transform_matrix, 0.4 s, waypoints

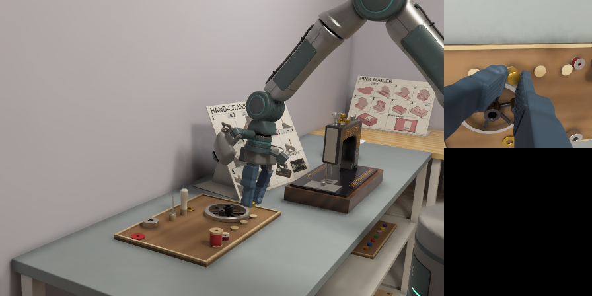R 560 -166 72, 11 14 -98, 62 76 17, 15. Base. Camera 498 1157 521, 10 -97 -23, -99 -11 5
matrix: -0.775 0.622 0.108 0.560 0.631 0.763 0.138 -0.166 0.004 0.175 -0.985 0.072; gripper: 0.015
base: 0.000 0.000 0.000

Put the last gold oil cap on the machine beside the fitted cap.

matrix: -0.589 0.797 0.134 0.540 0.808 0.579 0.107 -0.272 0.008 0.172 -0.985 0.181; gripper: 0.012
